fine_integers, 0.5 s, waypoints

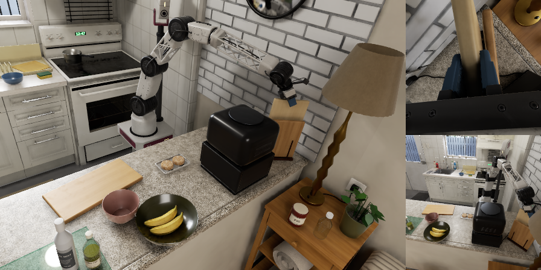R 955 360 361, 31 45 -83, 82 -57 0, 20. Camera 1626 -941 987, -59 59 -55, 64 76 12
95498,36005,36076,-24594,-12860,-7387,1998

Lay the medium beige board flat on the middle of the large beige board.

94832,35884,47031,-24539,-12833,-7520,50
